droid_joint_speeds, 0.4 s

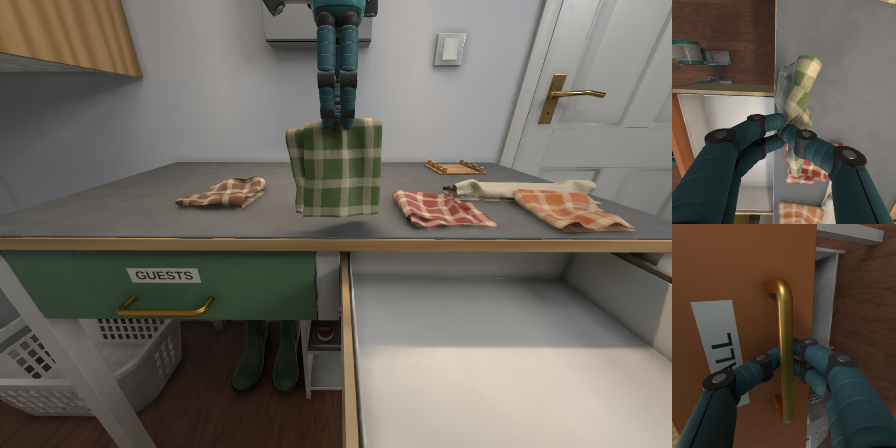R joints 23 61 -106 124 -75 -99 -60, 184 -268 41, 91 -1 -41, -41 -2 -91, 0, tips 0 -7 143, 12 5 145, -12 5 145. L joints 121 38 -77 82 -79 92 70, 522 -2 339, 1 0 -100, 100 -2 1, 0, tips 0 6 142, 12 -6 144, -12 -6 144. Torso joints 407. Base. Head 0 25. Camera 191 0 345, 91 0 -42, 0 -100 0

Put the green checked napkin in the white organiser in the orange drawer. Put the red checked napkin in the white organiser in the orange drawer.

[0.00, 0.00, 0.00, 0.00, 0.00, 0.00, 0.00, 0.74, 0.000, -0.044, 0.005, 0.000, 0.046, 0.003, 0.000, 0.047, 0.005, 0.00, 0.00, 0.00, 0.00, 0.00, 0.00, 0.00, 1.00, 0.000, 0.000, 0.000, 0.000, 0.000, 0.000, 0.000, 0.000, 0.000, 0.000, 0.000, 0.000, 0.000, 0.00, 0.00]
